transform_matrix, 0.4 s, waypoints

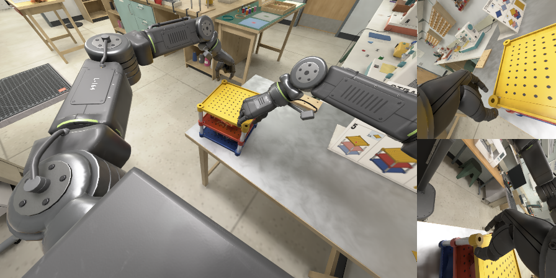R 457 103 202, 18 18 -97, -71 71 0, 25, tips 12 13 104, 13 65 105, 5 37 62, -8 34 55, -18 33 50. L 648 290 202, 0 1 -100, -70 71 1, 25, tips 12 -14 104, 12 -65 105, 6 -37 62, -8 -34 56, -18 -33 50. Base. Head 32 54. Camera 117 40 561, 49 31 -81, 53 -85 0
right matrix: -0.685 -0.706 0.179 0.457 -0.682 0.708 0.184 0.103 -0.257 0.004 -0.966 0.202; gripper: 0.025; thumb: 0.012 0.013 0.104; index: 0.013 0.065 0.105; middle: 0.005 0.037 0.062; ring: -0.008 0.034 0.055; little: -0.018 0.033 0.050
left matrix: -0.711 -0.703 -0.003 0.648 -0.703 0.711 0.007 0.290 -0.002 0.007 -1.000 0.202; gripper: 0.025; thumb: 0.012 -0.014 0.104; index: 0.012 -0.065 0.105; middle: 0.006 -0.037 0.062; ring: -0.008 -0.034 0.056; little: -0.018 -0.033 0.050
base: 0.000 0.000 0.000
head: 0.559 0.944

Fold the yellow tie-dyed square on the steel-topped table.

right matrix: -0.685 -0.706 0.179 0.457 -0.682 0.708 0.184 0.104 -0.257 0.004 -0.966 0.214; thumb: 0.013 0.013 0.104; middle: 0.005 0.037 0.061; little: -0.018 0.033 0.049
left matrix: -0.711 -0.703 -0.004 0.648 -0.703 0.711 0.007 0.291 -0.002 0.008 -1.000 0.214; ring: -0.008 -0.034 0.055; little: -0.017 -0.033 0.050
